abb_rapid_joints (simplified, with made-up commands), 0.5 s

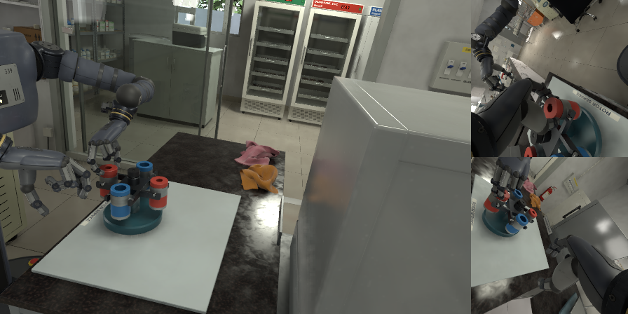R joints 51 74 -44 115 90 -49 -25, 526 -270 228, 34 5 -94, 53 81 24, 57, tips 15 11 124, 23 82 125, 6 82 125, -10 40 66, -22 39 59. L joints 72 36 -75 112 91 -58 -46, 449 -5 162, 28 -15 -95, 35 94 -5, 40, tips 14 -19 124, 24 -74 125, 6 -74 125, -10 -43 56, -22 -42 51. Torso joints 684. Camera 935 -724 599, -16 90 -40, 97 23 13
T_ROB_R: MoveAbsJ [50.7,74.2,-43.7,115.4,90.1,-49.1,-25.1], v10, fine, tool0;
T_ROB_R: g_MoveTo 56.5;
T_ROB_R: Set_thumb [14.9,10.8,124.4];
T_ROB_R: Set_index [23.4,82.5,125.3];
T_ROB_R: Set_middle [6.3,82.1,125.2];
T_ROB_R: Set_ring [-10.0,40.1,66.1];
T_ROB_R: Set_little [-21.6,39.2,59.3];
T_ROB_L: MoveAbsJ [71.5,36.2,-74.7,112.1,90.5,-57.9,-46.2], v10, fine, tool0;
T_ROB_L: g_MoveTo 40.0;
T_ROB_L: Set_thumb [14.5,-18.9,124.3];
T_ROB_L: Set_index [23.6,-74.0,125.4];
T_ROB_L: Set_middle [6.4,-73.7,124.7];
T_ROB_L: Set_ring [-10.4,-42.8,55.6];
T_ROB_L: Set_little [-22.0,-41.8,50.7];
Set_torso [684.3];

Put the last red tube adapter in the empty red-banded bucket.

T_ROB_R: MoveAbsJ [50.7,74.2,-43.7,115.4,90.1,-49.2,-25.1], v10, fine, tool0;
T_ROB_R: g_MoveTo 56.3;
T_ROB_R: Set_thumb [14.9,11.0,124.4];
T_ROB_R: Set_index [23.4,82.3,125.3];
T_ROB_R: Set_middle [6.3,82.0,125.3];
T_ROB_R: Set_ring [-10.0,40.1,66.0];
T_ROB_R: Set_little [-21.4,39.2,59.4];
T_ROB_L: MoveAbsJ [70.7,36.2,-75.0,111.9,89.8,-57.3,-46.8], v20, fine, tool0;
T_ROB_L: g_MoveTo 25.4;
T_ROB_L: Set_thumb [18.6,-57.6,110.7];
T_ROB_L: Set_index [21.4,-54.3,120.3];
T_ROB_L: Set_middle [5.6,-55.4,118.4];
T_ROB_L: Set_ring [-10.7,-42.3,55.9];
T_ROB_L: Set_little [-21.6,-41.8,50.8];
